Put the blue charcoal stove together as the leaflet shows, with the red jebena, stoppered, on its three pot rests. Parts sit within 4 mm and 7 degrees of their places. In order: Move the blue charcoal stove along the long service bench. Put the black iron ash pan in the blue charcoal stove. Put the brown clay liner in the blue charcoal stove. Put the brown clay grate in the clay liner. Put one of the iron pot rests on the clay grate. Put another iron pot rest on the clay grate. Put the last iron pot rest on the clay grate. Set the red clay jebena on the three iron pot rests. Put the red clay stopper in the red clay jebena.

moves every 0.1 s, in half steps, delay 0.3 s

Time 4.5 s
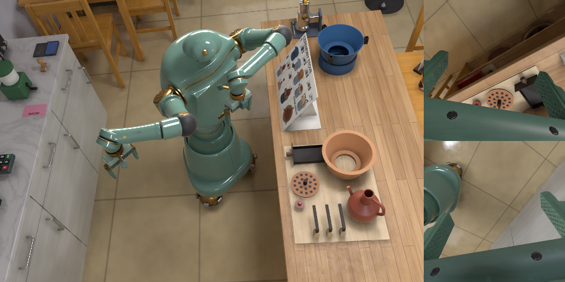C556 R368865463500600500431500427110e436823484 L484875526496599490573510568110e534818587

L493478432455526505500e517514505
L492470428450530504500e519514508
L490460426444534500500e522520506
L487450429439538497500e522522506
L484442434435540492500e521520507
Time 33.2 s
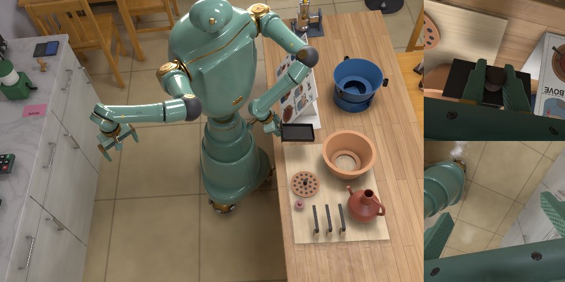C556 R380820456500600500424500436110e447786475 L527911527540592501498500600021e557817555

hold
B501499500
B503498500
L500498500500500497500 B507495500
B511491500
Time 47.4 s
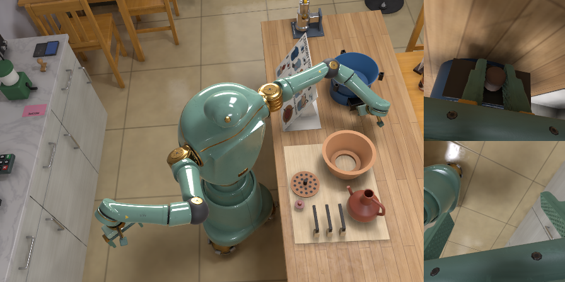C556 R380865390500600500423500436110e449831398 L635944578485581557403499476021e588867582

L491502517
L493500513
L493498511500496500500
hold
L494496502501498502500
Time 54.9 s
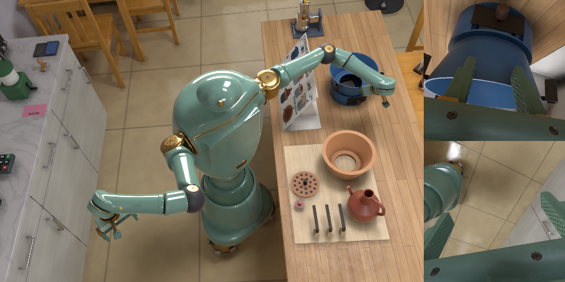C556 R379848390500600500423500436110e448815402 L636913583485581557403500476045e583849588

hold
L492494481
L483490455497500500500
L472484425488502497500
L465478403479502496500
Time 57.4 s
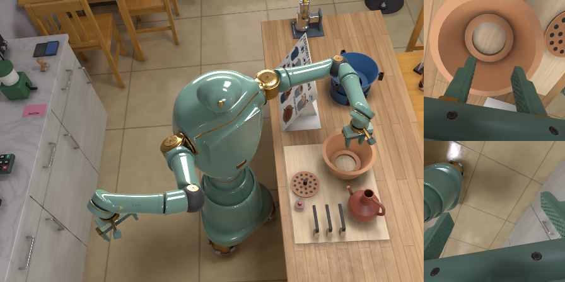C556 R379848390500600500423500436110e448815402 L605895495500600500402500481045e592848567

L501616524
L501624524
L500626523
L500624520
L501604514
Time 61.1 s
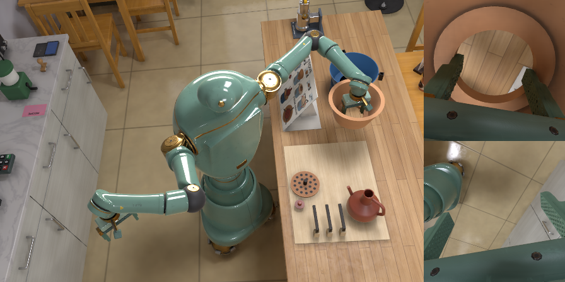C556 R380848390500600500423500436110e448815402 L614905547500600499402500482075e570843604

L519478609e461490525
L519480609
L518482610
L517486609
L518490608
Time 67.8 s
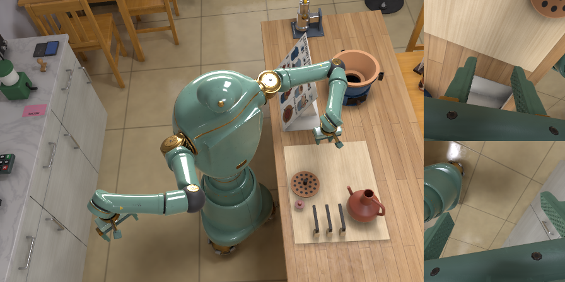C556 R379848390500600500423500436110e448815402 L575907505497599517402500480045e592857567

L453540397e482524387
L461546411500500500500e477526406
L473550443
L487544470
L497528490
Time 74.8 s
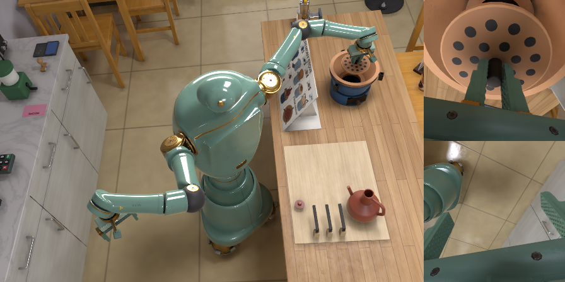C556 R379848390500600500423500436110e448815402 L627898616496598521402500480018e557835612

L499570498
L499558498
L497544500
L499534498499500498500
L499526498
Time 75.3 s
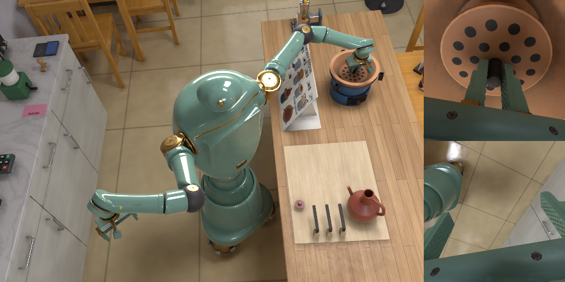C556 R379848390500600500423500436110e448815402 L627916616495598521402499480018e560841612

L500518500
L500514500
L498510501
L500506500
hold
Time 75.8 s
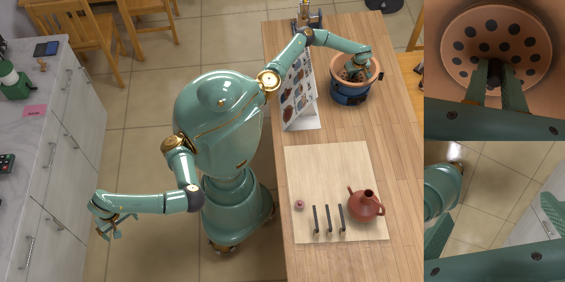C556 R379848390500600500423500436110e448815402 L627925616496598520402500480018e562844611

L499502498
hold
hold
L498502501498500501518
L498500501
L500494500
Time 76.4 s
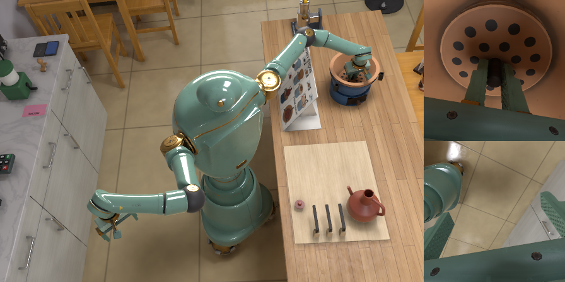C556 R379848390500600500423500436110e448815402 L627926616496598521402500480018e562844610

L500482500
L500466500
L499448498
L495426487e479480512
L487410470497502500500e475476514
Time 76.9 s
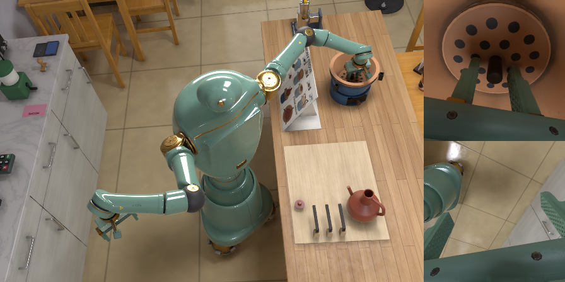C556 R379848390500600500423500436110e448815402 L627923616496598520402500480036e562844610

L476412440496502501500e474472513
L467426412494502502500e479474509
L461448391493504501500e485486507
L457466384490504500500e492496503
L455480378488504501500e500502500
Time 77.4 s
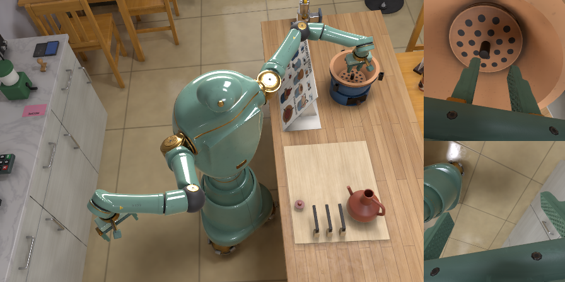C556 R379848390500600500423500436110e448815402 L624904607496598518402500481036e556838613

L454490376488504501500e513512495
L454498376488504501500
L453502375488504501500
L454506376488506501500
L455510375488506501500
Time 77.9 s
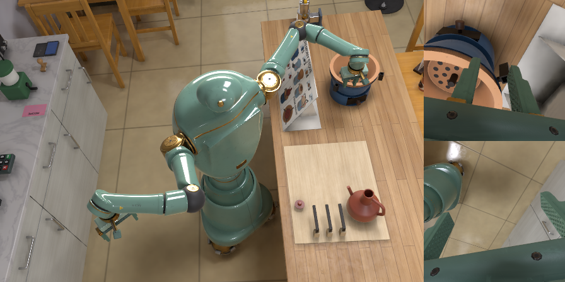C556 R379848390500600500423500436110e448815402 L613897576497599510401499485036e555837614

L454512373488504501500e551528465
L453512375489504499500e555528457
L454510376489504499500e559524449
L453510375487506500500
L455510375487506500500
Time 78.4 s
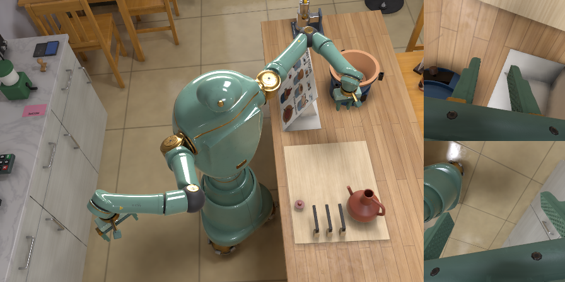C556 R379848390500600500423500436110e448815402 L601899544497600502401497489036e565842608

L454512373488504501500
L457512376490504500500
L454512376489504499500
L454510376489504499500
L454510376487506500500
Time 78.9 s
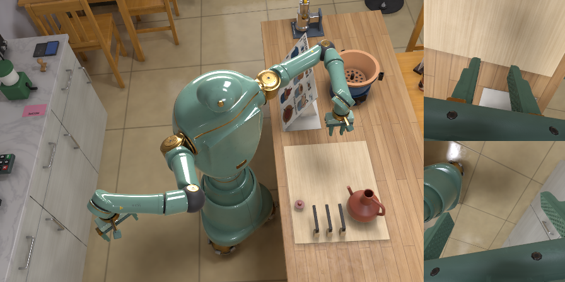C556 R379848390500600500423500436110e448815402 L589902511497600493400497494036e581847591

L454510373486506498500
L455510375488504497500
L454510373489504499500e512520379
L454510376489504499500e503516384
L454510376489504499500e492516382
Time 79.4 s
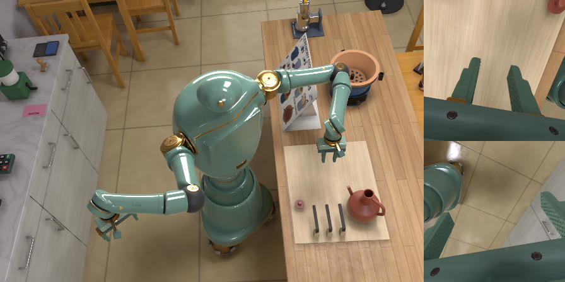C556 R379848390500600500423500436110e448815402 L577905479498599484400498498036e593853563

L454510376489504499500
L456508382490504497500
L460508397493502498500
L469506418494502499500
L477504442
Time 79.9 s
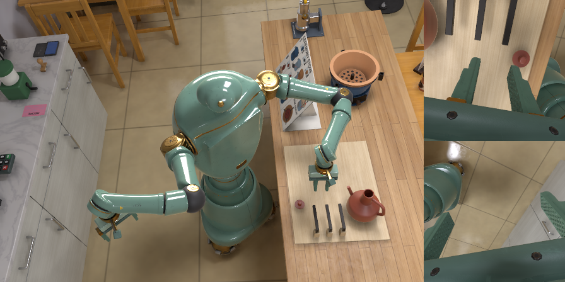C556 R379848390500600500423500436110e448815402 L565908447498597476400499502036e593858531

L487502470
L494500489
hold
hold
L503510488
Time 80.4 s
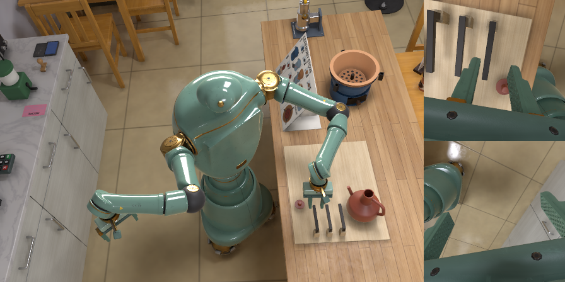C556 R379848390500600500423500436110e448815402 L559909431498596474400499503036e587859514

L505524473500498500500
L505544458500496500500
L507558447499494498500
L507572447499492498500
L507580454500492497500
L506570472
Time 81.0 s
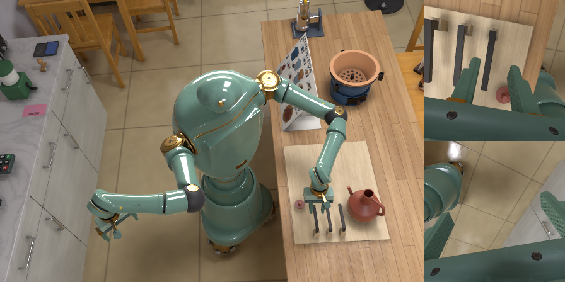C556 R379848390500600500423500436110e448815402 L560914426499596474400499502036e584862510

L503556488
L500542497
L500530500
L500516500
hold
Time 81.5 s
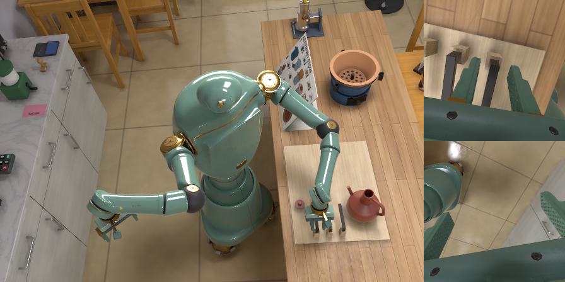C556 R379848390500600500423500436110e448815402 L561932416501597474400500497036e576871502

hold
hold
L500498503500500500465
hold
hold
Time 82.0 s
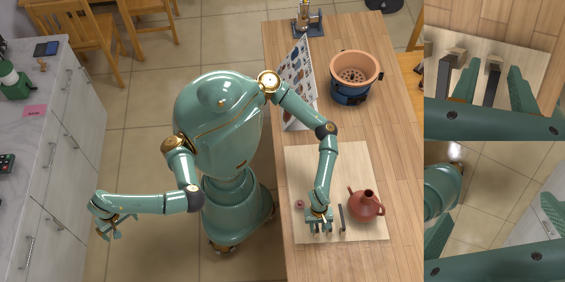C556 R379848390500600500423500436110e448815402 L561937416501596474400500497036e575873502

hold
L500494500
L500486500
L500470500
L500452500
L502436506
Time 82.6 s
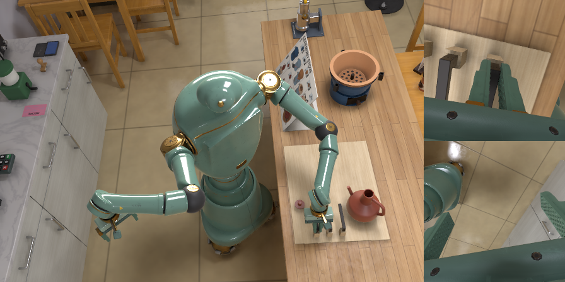C556 R379848390500600500423500436110e448815402 L561936416501597474400500497012e575873502

L502422516
L510424543500502500500
L519434576500506500500
L527450606503510500500
L531464623503514500500
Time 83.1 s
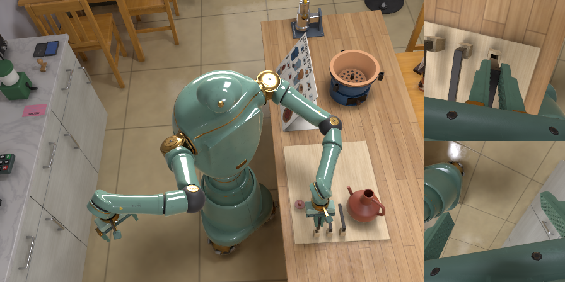C556 R379848390500600500423500436110e448815402 L562921418501596473400501497012e579866503

L531474631504518502500
L531478631506520501500
L530480629506520501500
L530480629504520499500
L531478631503518500500
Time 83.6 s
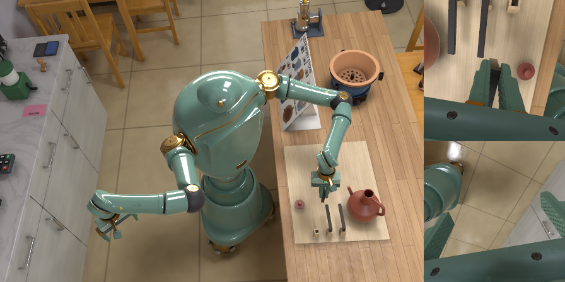C556 R379848390500600500423500436110e448815402 L570911447498596474400501509012e592859528

L531478631503518500500
L530480629504520502500
L530480629504520502500
L531478631503520500500
L531478628503518500500
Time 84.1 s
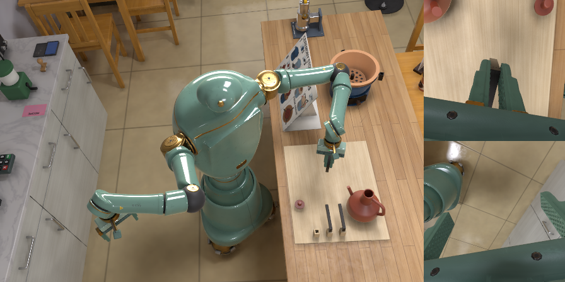C556 R379848390500600500423500436110e448815402 L578905480495597476403501526012e593853562

L530480626503518500500
L531480628503520500500
L531478631501520502500
L531478631501520502500
L530480629503518500500e423478558
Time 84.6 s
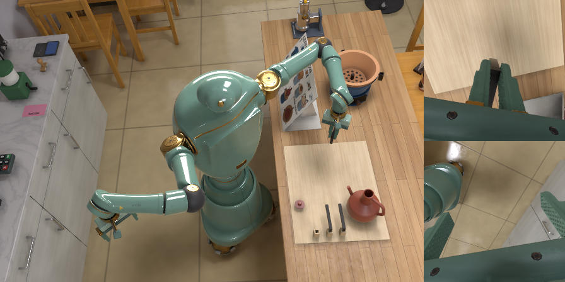C556 R379848390500600500423500436110e448815402 L587900513491597478409501542012e579846594

L533478629503518500500e425482551
L533478629501520502500
L533478629501520502500
L533478629501520502500
L533478629501518502500e463468511
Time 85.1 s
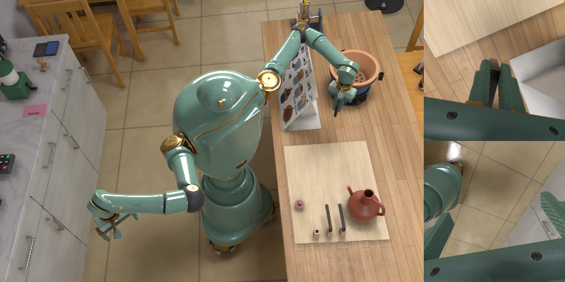C556 R379848390500600500423500436110e448815402 L595894546487597480418501557012e558840613

L532478625501516502500e474472505
L531478621502512499500e483472501
L526482601502508499500e493476498
L519486576
L511492547
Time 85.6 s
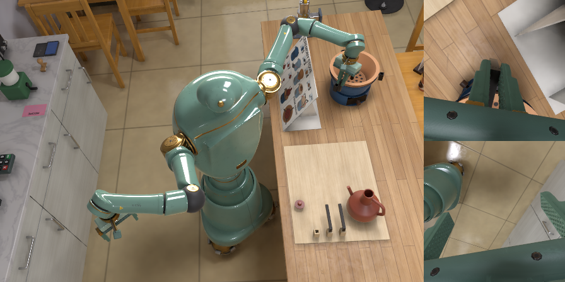C556 R379848390500600500423500436110e448815402 L604889579482597481428500569012e546832618

L506496523
hold
hold
hold
L490508497502502499500
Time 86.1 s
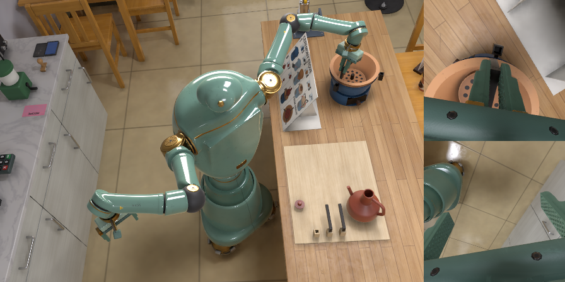C556 R379848390500600500423500436110e448815402 L607887593482597482430500571012e545828617

L479518493
L477530493502504499500
L481536495
L489534496
L496528498
L500520500
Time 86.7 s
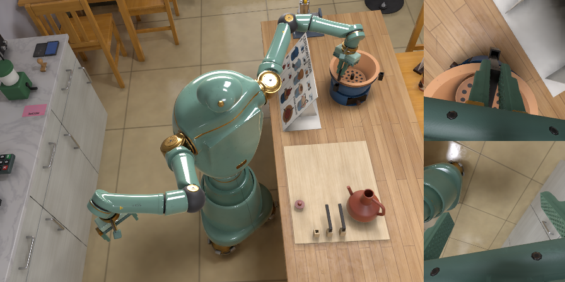C556 R379848390500600500423500436110e448815402 L604891592483597484431500572012e543830618

L498516501
L498508501
hold
hold
hold
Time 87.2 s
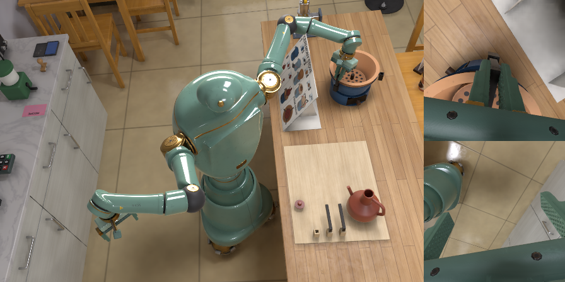C556 R379848390500600500423500436110e448815402 L603898592483597484431500573012e543832619

hold
L499498498
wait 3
L498514501e500514503
L498528501
L500532500
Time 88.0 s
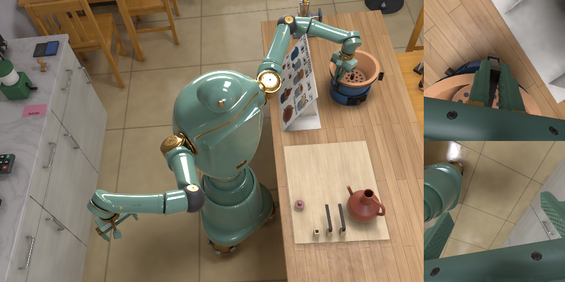C556 R379848390500600500423500436110e448815402 L603899592483597484431500573012e543832619

L500526500
L500520500
L500514500
hold
hold
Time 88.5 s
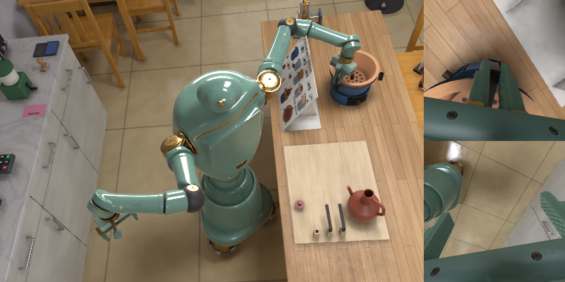C556 R379848390500600500423500436110e448815402 L603905592483597484431500573012e543835619

hold
L498502501500502500524
L498500501
L500492500
L500482500
L499468498
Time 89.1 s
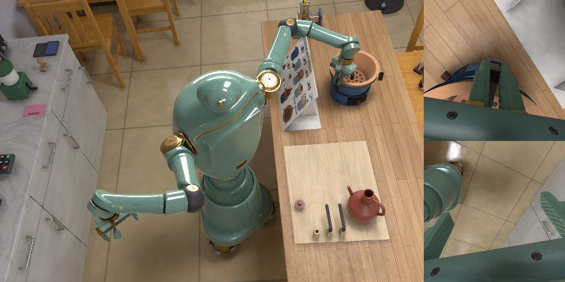C556 R379848390500600500423500436110e448815402 L603906592483597484432500573014e544836619

L498454494
L494452469499496498500e493492501
L489458440499494498500e498502501
L483476407497490500500e512514499
L481492385497486500500e522520496
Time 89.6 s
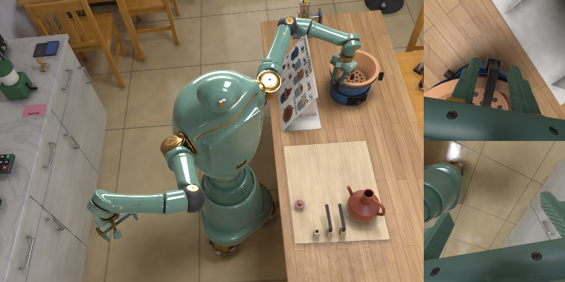C556 R379848390500600500423500436110e448815402 L603900591483597484432500573036e543833619

L478506375496482501500e531526491
L480510374496480501500e541534488
L479514372496478501500
L480514374494478499500
L478514375494480499500
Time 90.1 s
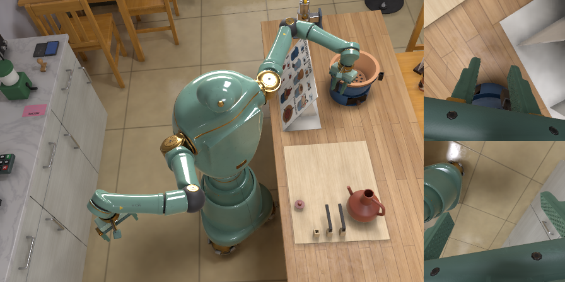C556 R379848390500600500423500436110e448815402 L598895567485597481425502566036e546836618

L479512372493480501500
L479512372493480501500
L480512374493480501500
L478514375494480502500
L479514372494478502500
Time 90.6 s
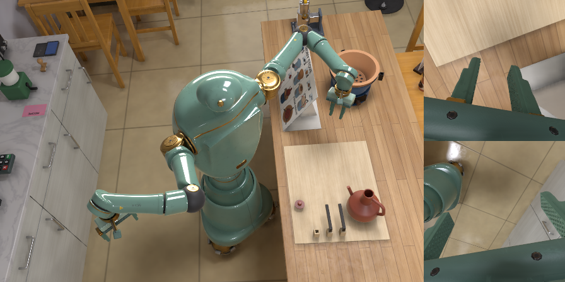C556 R379848390500600500423500436110e448815402 L593899534489596475414503550036e562843610

L479514372493478501500
L479512369493480501500
L480512371491480502500
L480512371492480503500e548516383
L480514374492480503500
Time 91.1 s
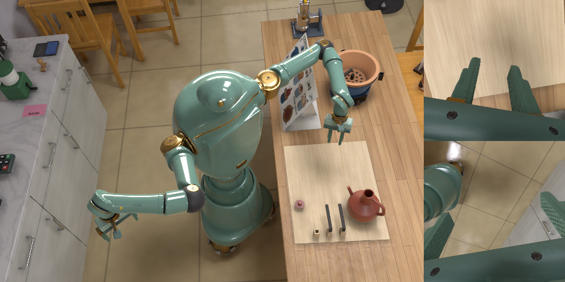C556 R379848390500600500423500436110e448815402 L587903501493595469406503533036e582847590

L479512372493480501500
L480514374493480501500
L480512374491480502500
L481512378492484503500
L482510392494488502500
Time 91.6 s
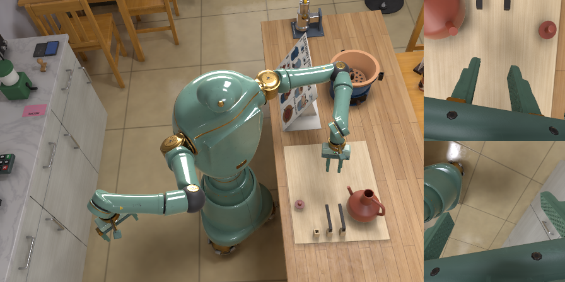C556 R379848390500600500423500436110e448815402 L581906467496593464401502516036e594852560

L486510417
L490506442
L495504471
L498502491
hold
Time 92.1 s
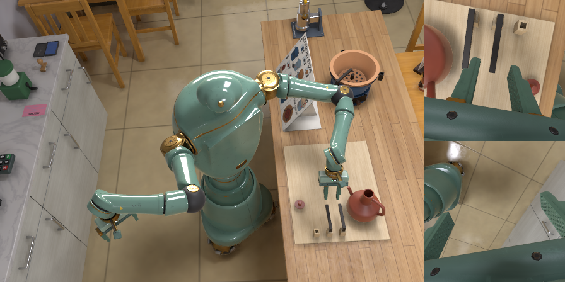C556 R379848390500600500423500436110e448815402 L576909438499591460400500503036e593857532

L500500500
L500502497
L499510486500498500500
L499522470
L500538452500496500500
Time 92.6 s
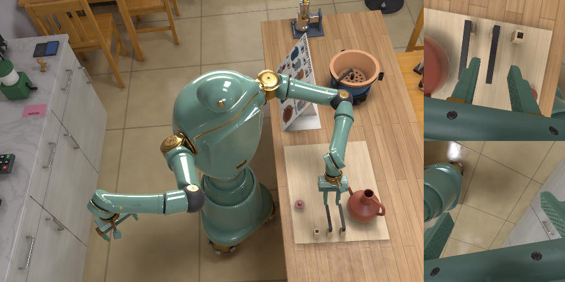C556 R379848390500600500423500436110e448815402 L575910435499591459400500503036e592857528

L501554436499494498500
L499570434499494498500
L500576442497494500500
L500572462
L500558484499496498500
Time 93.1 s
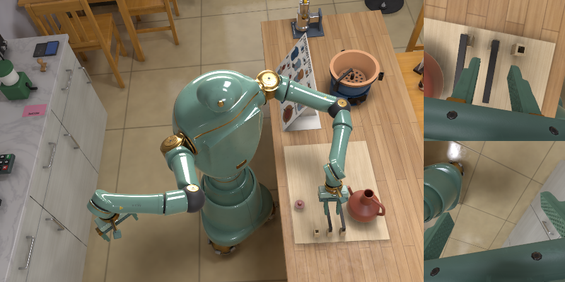C556 R379848390500600500423500436110e448815402 L575918425500591459400500500036e589862519

L500544497
L500532500
L500516500
L500504500
hold
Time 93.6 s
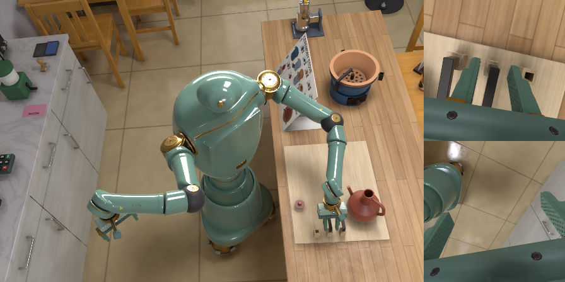C556 R379848390500600500423500436110e448815402 L575935416502591459400500496036e582871510

hold
L501498502500500500464
hold
hold
hold
hold
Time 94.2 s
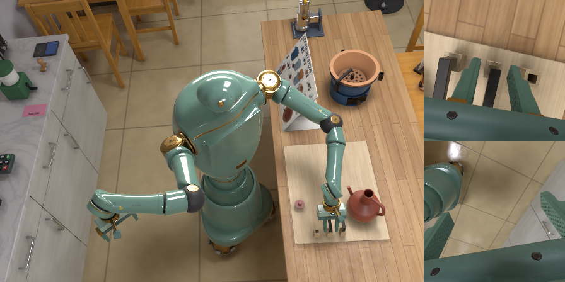C556 R379848390500600500423500436110e448815402 L575937416502591459400501497021e581872510

L500490500
L500480500
L500462500
L500446503
L502430509500500500500
L506420523501498502500
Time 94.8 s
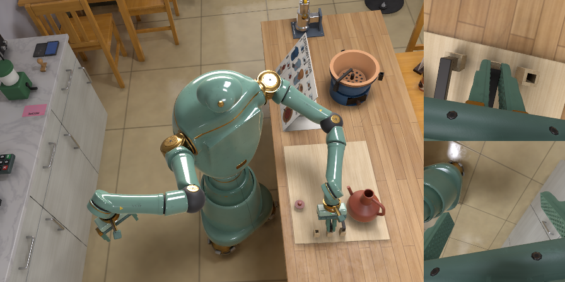C556 R379848390500600500423500436110e448815402 L575935416502591459400500497012e582871510

L512422557504490505500
L517436590505480509500
L520454614507468515500
L523466624510458520500
L525472630514450522500
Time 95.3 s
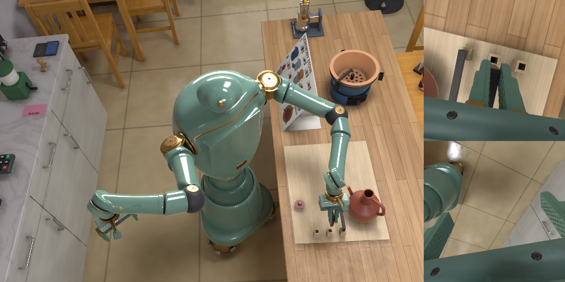C556 R379848390500600500423500436110e448815402 L577918421502591459400499494012e587862516

L524474631516446523500
L524476631516444523500
L524476631516444520500
L525476633516442518500
L524474631516442518500
